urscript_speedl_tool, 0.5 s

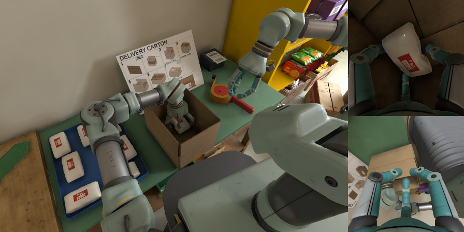R 216 476 491, -35 91 -24, -13 -30 -94, 20, tips 0 -18 146, 16 9 147, -15 9 147. L 15 701 542, 11 98 18, -81 19 -55, 93, tips 0 55 146, 47 -27 147, -47 -28 147. Base. Camera 733, -1 78 63, 100 2 0

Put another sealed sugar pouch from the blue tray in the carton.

speedl(in_tool([0.000, 0.000, 0.000, 0.00, 0.00, 0.00]), a=5) # right
rq_move(220) # right
set_thumb([0.000, 0.000, 0.000]) # right
set_index([0.000, 0.000, 0.000]) # right
set_middle([0.000, 0.000, 0.000]) # right
speedl(in_tool([0.011, -0.004, -0.104, 0.00, 0.00, 0.00]), a=5) # left
rq_move(81) # left
set_thumb([0.000, -0.003, 0.000]) # left
set_index([-0.003, 0.001, 0.000]) # left
set_middle([0.004, 0.002, 0.000]) # left
set_base([0.000, 0.000, 0.000])
